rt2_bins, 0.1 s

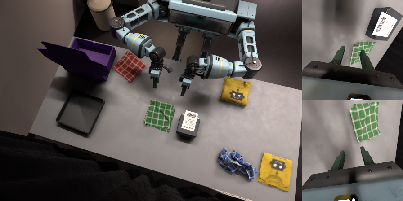R 564 -156 917, 47 8 -88, 88 0 47, 47. L 568 18 919, 46 -4 -89, 89 0 46, 47. Base. Camera 1033 4 2142, -28 -12 -95, -28 96 -4

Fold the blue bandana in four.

0 125 126 131 125 130 127 145 126 140 130 131 130 129 146 128 128 128
